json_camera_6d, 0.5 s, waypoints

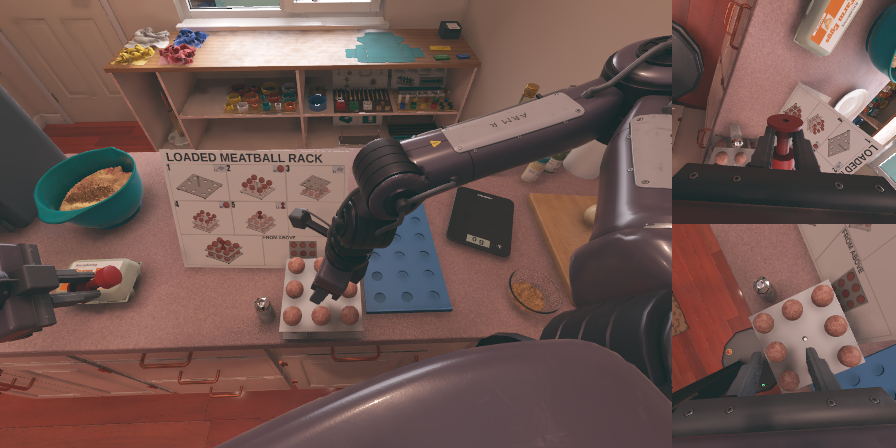R -25 112 561, -31 55 78, 32 -71 63, 52. L -386 96 460, 13 14 98, -42 -89 18, 21. Base. Head -23 53. Camera 692, 0 -60 -80
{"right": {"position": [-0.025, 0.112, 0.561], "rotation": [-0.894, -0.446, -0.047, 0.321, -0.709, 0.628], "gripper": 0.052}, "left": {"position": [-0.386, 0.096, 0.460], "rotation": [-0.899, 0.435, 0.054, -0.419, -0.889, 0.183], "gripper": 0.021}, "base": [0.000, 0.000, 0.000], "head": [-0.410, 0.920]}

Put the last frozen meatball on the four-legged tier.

{"right": {"position": [-0.132, 0.024, 0.519], "rotation": [-0.919, -0.130, -0.372, -0.206, -0.646, 0.735], "gripper": 0.055}, "left": {"position": [-0.247, 0.080, 0.520], "rotation": [-0.557, 0.725, 0.406, -0.655, -0.684, 0.322], "gripper": 0.009}, "base": [0.000, 0.000, 0.000], "head": [-0.409, 0.920]}
